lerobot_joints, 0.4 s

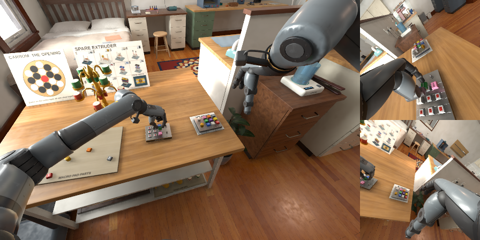R joints 59 70 -24 118 -110 97 -129, 493 -154 1142, 0 0 -100, 100 0 0, 96, tips 17 -13 122, 29 106 124, 6 107 125, -18 107 121. L joints 39 50 -43 95 77 -56 -23, 614 141 856, 1 -4 -100, -50 86 -4, 3, tips 17 -33 123, 25 -61 125, 6 -44 72, -13 -40 64. Torso joints 649. Camera 131 5 1405, 69 5 -72, 7 -100 0
{"right_j1.pos": 58.6, "right_j2.pos": 70.5, "right_j3.pos": -24.5, "right_j4.pos": 118.2, "right_j5.pos": -109.9, "right_j6.pos": 96.9, "right_j7.pos": -129.0, "right_grip.pos": 100, "right_thumb_x.pos": 16.8, "right_thumb_y.pos": -12.7, "right_thumb_z.pos": 121.9, "right_index_x.pos": 29.1, "right_index_y.pos": 105.9, "right_index_z.pos": 123.5, "right_middle_x.pos": 5.6, "right_middle_y.pos": 107.0, "right_middle_z.pos": 124.6, "right_ring_x.pos": -18.0, "right_ring_y.pos": 106.8, "right_ring_z.pos": 121.1, "left_j1.pos": 39.3, "left_j2.pos": 49.6, "left_j3.pos": -43.1, "left_j4.pos": 94.7, "left_j5.pos": 77.2, "left_j6.pos": -55.7, "left_j7.pos": -22.6, "left_grip.pos": 3, "left_thumb_x.pos": 17.0, "left_thumb_y.pos": -32.6, "left_thumb_z.pos": 123.4, "left_index_x.pos": 24.7, "left_index_y.pos": -60.6, "left_index_z.pos": 125.1, "left_middle_x.pos": 5.6, "left_middle_y.pos": -43.7, "left_middle_z.pos": 71.9, "left_ring_x.pos": -13.2, "left_ring_y.pos": -40.1, "left_ring_z.pos": 63.9, "t1.pos": 648.6}

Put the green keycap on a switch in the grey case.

{"right_j1.pos": 58.5, "right_j2.pos": 70.5, "right_j3.pos": -24.5, "right_j4.pos": 118.2, "right_j5.pos": -109.9, "right_j6.pos": 96.9, "right_j7.pos": -129.0, "right_grip.pos": 100, "right_thumb_x.pos": 16.8, "right_thumb_y.pos": -12.7, "right_thumb_z.pos": 121.9, "right_index_x.pos": 29.1, "right_index_y.pos": 105.9, "right_index_z.pos": 123.5, "right_middle_x.pos": 5.6, "right_middle_y.pos": 107.0, "right_middle_z.pos": 124.6, "right_ring_x.pos": -18.0, "right_ring_y.pos": 106.8, "right_ring_z.pos": 121.1, "left_j1.pos": 37.3, "left_j2.pos": 49.8, "left_j3.pos": -42.5, "left_j4.pos": 94.8, "left_j5.pos": 77.2, "left_j6.pos": -53.0, "left_j7.pos": -24.6, "left_grip.pos": 0, "left_thumb_x.pos": 16.9, "left_thumb_y.pos": -34.1, "left_thumb_z.pos": 123.5, "left_index_x.pos": 24.8, "left_index_y.pos": -58.2, "left_index_z.pos": 123.9, "left_middle_x.pos": 5.6, "left_middle_y.pos": -43.7, "left_middle_z.pos": 72.7, "left_ring_x.pos": -13.1, "left_ring_y.pos": -40.1, "left_ring_z.pos": 63.8, "t1.pos": 648.7}
